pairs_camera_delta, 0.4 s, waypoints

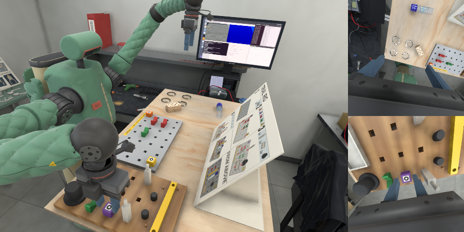R -168 224 476, -6 85 52, 94 22 -25, 36. L 75 -353 938, -7 85 52, -27 49 -83, 110. Base. Camera 1581, 6 -85 -52

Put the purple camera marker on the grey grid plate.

R: position x=-1 y=+18 z=+10 rotation rx=-0.1 ry=+0.1 rz=+0.3 | L: position x=+0 y=+0 z=+0 rotation rx=-0.1 ry=+0.0 rz=+0.0 | base forward=+0 left=+0 turn_left=+0.0
